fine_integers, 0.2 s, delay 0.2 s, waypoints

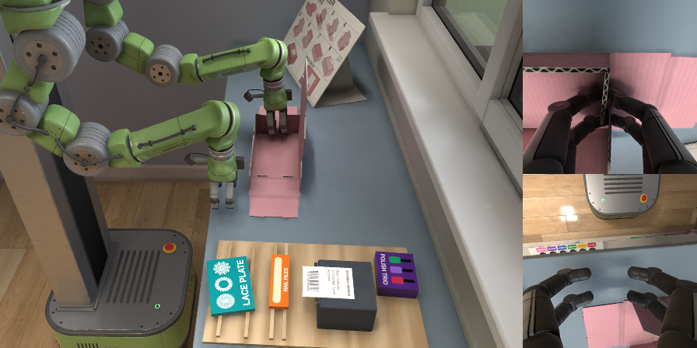R 393 -153 763, 0 10 -100, 4 99 10, 46, tips 18 -31 131, 18 31 131, -18 31 131, -18 -31 131. L 535 157 757, 11 0 -99, 6 100 0, 0, tips 20 -1 144, 18 -15 144, -18 -7 137, -18 7 137. Base. Camera 501 -1108 1623, -1 77 -64, 100 1 0
39287,-15310,76334,-640,-31353,-1506,4555,1833,-3100,13086,1842,3055,13071,-1842,3099,13079,-1842,-3115,13105,53463,15666,75737,893,30308,18,0,2032,-123,14396,1842,-1452,14402,-1842,-657,13676,-1842,682,13690,0,0,0

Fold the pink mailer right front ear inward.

44826,-14699,75389,-6,-31394,-1462,4608,1833,-3102,13078,1842,3072,13064,-1842,3121,13082,-1842,-3173,13028,53116,15482,73440,822,30462,-75,9,2241,-143,14578,1842,-278,14044,-1842,738,12952,-1842,-744,12934,-2,57,0
